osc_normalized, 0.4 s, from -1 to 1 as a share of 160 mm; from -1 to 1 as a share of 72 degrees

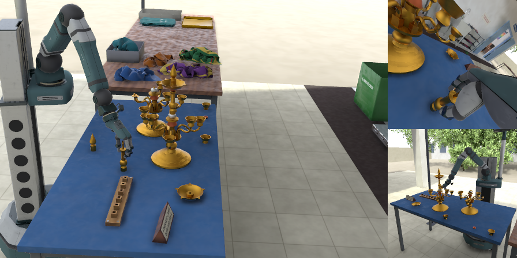R 361 -467 87, 0 0 -100, 52 -85 0, 42, tips 15 18 125, 21 75 126, 4 75 125. Base. Camera 260 -2044 931, 22 88 -42, 97 -22 4

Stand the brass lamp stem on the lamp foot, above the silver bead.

[0.000, 0.000, 0.000, 0.000, 0.000, 0.000, 0.46, 0.000, 0.056, 0.000, 0.000, -0.064, 0.000, 0.000, -0.053, 0.000, 0.000, 0.000, 0.000]
